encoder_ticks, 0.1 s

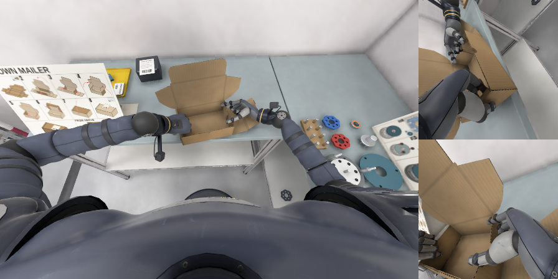R joints 9 33 -23 92 105 -42 -1, 496 -98 914, -15 93 -33, 98 18 5, 53, tips 26 2 126, 21 95 127, 7 45 65, -10 41 58, -22 41 53. L joints 49 50 -79 126 35 -56 -5, 424 106 896, 37 19 -91, -23 97 11, 0, tips 15 -36 122, 17 -54 122, 7 -47 62, -10 -43 56, -22 -42 51. Torso joints 760. Base. Head -2 64. Camera 108 -3 1450, 44 -2 -90, -4 -100 0
2153,2422,1790,3094,3247,1565,2034,53,26,2,126,21,95,127,7,45,65,-10,41,58,-22,41,53,2605,2618,1143,3483,2450,1413,1993,0,15,-36,122,17,-54,122,7,-47,62,-10,-43,56,-22,-42,51,760,0,0,2048,2021,2777

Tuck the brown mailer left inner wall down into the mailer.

2156,2415,1781,3073,3242,1560,2029,52,15,2,126,15,93,127,7,45,65,-10,42,58,-22,41,53,2570,2650,1149,3463,2437,1512,1986,0,20,-68,104,23,-28,107,7,-45,63,-10,-42,57,-21,-42,51,758,0,0,2048,2021,2777
